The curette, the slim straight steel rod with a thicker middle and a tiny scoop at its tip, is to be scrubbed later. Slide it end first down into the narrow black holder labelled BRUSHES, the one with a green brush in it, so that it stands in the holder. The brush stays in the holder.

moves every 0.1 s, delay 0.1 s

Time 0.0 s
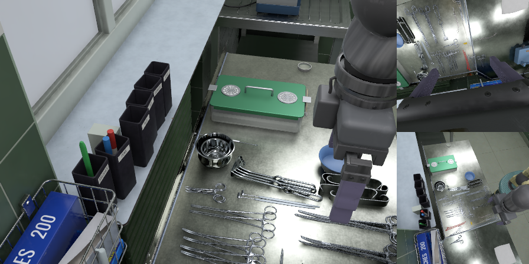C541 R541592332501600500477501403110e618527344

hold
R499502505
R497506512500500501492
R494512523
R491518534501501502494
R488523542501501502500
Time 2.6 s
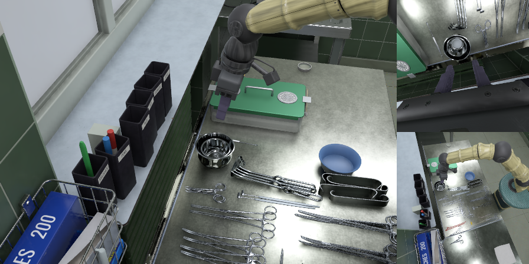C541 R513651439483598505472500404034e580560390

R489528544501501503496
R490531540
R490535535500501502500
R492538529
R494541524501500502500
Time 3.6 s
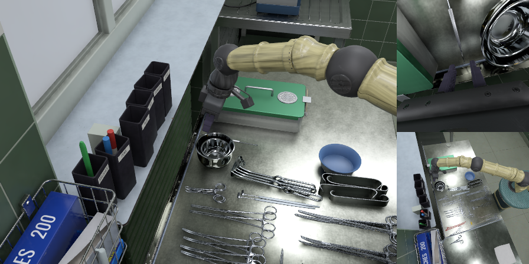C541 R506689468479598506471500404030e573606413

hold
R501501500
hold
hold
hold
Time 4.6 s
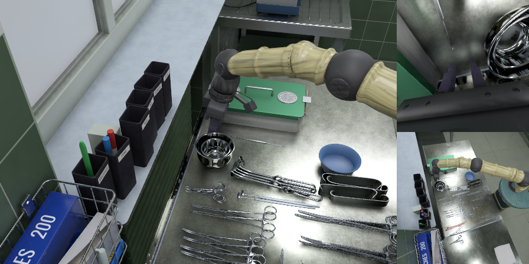C541 R511692468486599504470500405030e573609414

R522506497497500490500
R518506497497500492500
R512505498498500495500
R506503500
R502501500500500499500
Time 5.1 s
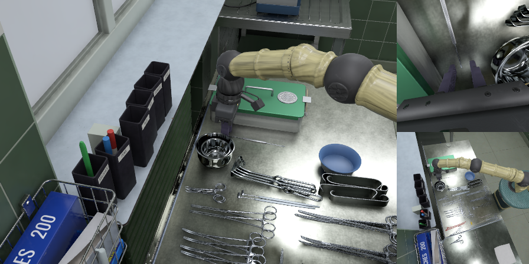C541 R520695466499600500470500405030e573611414

hold
R500499499
hold
hold
R506500499
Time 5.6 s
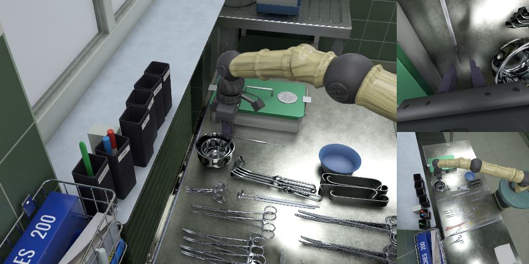C541 R520695466500600500470500405030e573611414

R512501498
R512503498
R508506499
R504505500
hold
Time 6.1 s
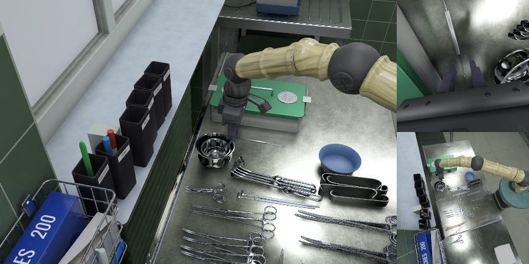C541 R524696466499600500470500405030e574605414

hold
R502503500500500499470
hold
hold
hold
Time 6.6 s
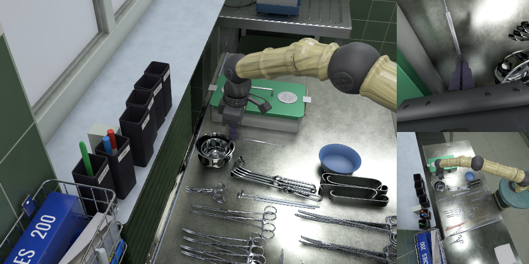C541 R525696466500600500470500405001e574605414

R500501500
R500496500
R500487500
R500474500
R499466498
R497463493
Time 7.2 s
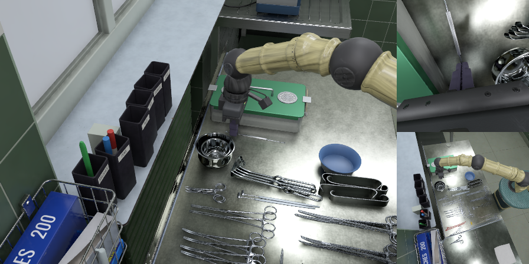C541 R525691466500600500470500405001e574601413

R496465489
R496472489
R497482492
R499491496
hold
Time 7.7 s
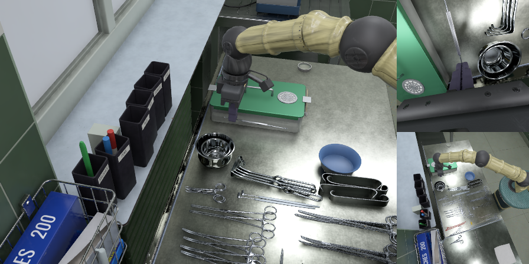C541 R523675461500600500470500405001e575589409

hold
hold
R496495494500500503500
R492488487501500506500e500478488
R486477478503500509500
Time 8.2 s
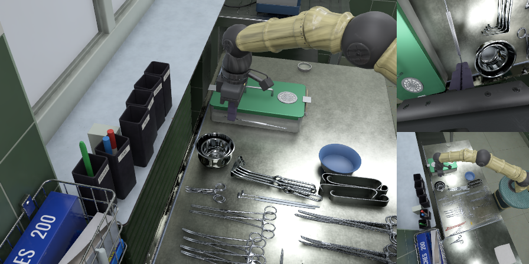C541 R522673460497600500470499405001e575587408

R481470471504500512500
R479465466504500515500
R478463464504499516500
R478462464505499516500
R477462463505500516500
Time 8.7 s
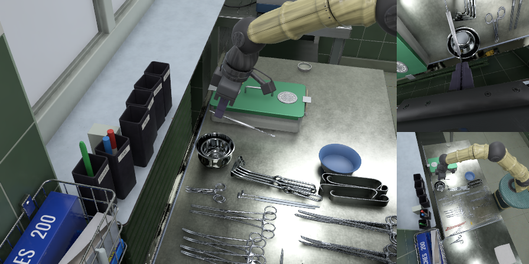C541 R511656443473596508471499404001e580565396

R478462464504500516500
R478462464504499516500
R478462464504499516500
R478462463504500516500
R478462463505500515500
